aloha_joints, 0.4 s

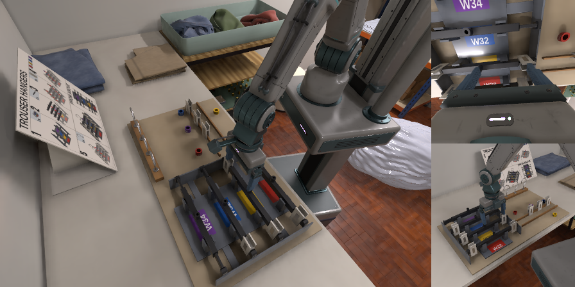R joints -39 33 -3 111 0 36 20, 441 276 107, 1 -3 -100, 29 -96 3, 105. Torso joints 522. Base. Camera 602 630 647, -16 -64 -75, -98 20 4
[-0.686, 0.576, -0.057, 1.941, -0.001, 0.633, 0.347, 0.95, 0.522, 0.000, 0.000, 0.000]

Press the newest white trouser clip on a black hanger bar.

[-0.654, 0.478, -0.057, 1.948, -0.004, 0.726, 0.311, 0.95, 0.521, 0.000, 0.000, 0.000]
